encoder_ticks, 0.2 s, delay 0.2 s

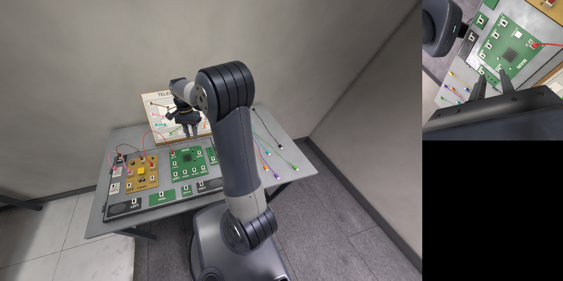R joints -14 36 74 2 90 -129, 466 109 211, -34 -5 -94, 56 79 -25, 32. Torso joints 502. Base. Head -15 51. Camera 15 134 722, 61 -16 -78, -26 -97 0
1890,2462,2893,2070,3066,578,32,502,0,0,2048,1877,2627

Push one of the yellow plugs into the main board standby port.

1947,2413,2983,2027,3064,819,32,502,0,0,2048,1878,2627
